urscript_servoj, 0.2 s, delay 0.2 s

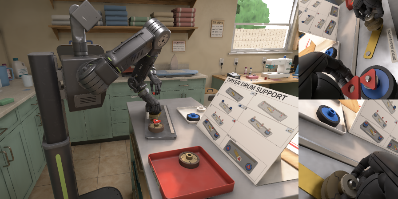R joints 127 7 -137 133 -98 72 -14, 380 -115 55, 0 0 -100, 64 -77 0, 10, tips 14 24 90, 15 55 91, 6 37 57, -8 33 52, -18 33 47. L joints 99 45 -103 102 115 -50 -35, 493 85 110, 0 0 -100, -13 99 0, 29, tips 14 -19 104, 20 -61 105, 5 -60 105, -9 -36 47, -18 -35 43. Torso joints 716. Base. Camera -36 -900 434, 42 85 -31, 90 -45 -1
servoj([2.2229, 0.1139, -2.3982, 2.3244, -1.7060, 1.2490, -0.2474]) # right
rq_move(224) # right
set_thumb([0.014, 0.024, 0.090]) # right
set_index([0.015, 0.055, 0.091]) # right
set_middle([0.006, 0.037, 0.057]) # right
set_ring([-0.008, 0.033, 0.052]) # right
set_little([-0.018, 0.033, 0.047]) # right
servoj([1.7225, 0.7854, -1.7945, 1.7870, 2.0010, -0.8699, -0.6046]) # left
rq_move(164) # left
set_thumb([0.014, -0.019, 0.104]) # left
set_index([0.020, -0.061, 0.105]) # left
set_middle([0.005, -0.060, 0.105]) # left
set_ring([-0.009, -0.036, 0.047]) # left
set_little([-0.018, -0.035, 0.043]) # left
set_torso([0.716])
set_base([0.000, 0.000, 0.0000])

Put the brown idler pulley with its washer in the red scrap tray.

servoj([2.4324, 0.3088, -2.3830, 2.3582, -1.6580, 1.2311, -0.5958]) # right
rq_move(255) # right
set_thumb([0.015, 0.029, 0.088]) # right
set_index([0.016, 0.050, 0.089]) # right
set_middle([0.006, 0.037, 0.054]) # right
set_ring([-0.008, 0.034, 0.049]) # right
set_little([-0.018, 0.034, 0.044]) # right
servoj([1.7234, 0.7840, -1.7946, 1.7869, 2.0005, -0.8702, -0.6028]) # left
rq_move(211) # left
set_thumb([0.015, -0.029, 0.102]) # left
set_index([0.019, -0.056, 0.104]) # left
set_middle([0.005, -0.056, 0.104]) # left
set_base([0.000, 0.000, 0.0004])
